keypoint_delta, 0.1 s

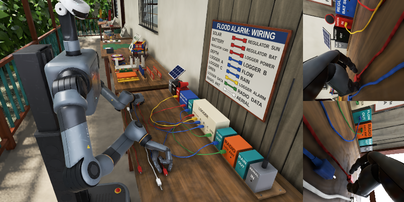R 52 661 634, 16 74 -66, 98 -19 2, 11, tips 15 27 123, 25 67 125, 6 44 75, -13 40 66. L -106 661 1261, -18 74 65, -87 19 -46, 11, tips 15 -27 123, 25 -66 125, 6 -44 75, -13 -40 66. Base. Camera 1499, 0 45 89, 100 1 0

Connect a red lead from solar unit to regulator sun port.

R500503499505500500496501499t503501501i500497500m500500500r500500500 L500502501504500502497502497t503499501i500504500m500500500r500500500 B500500500
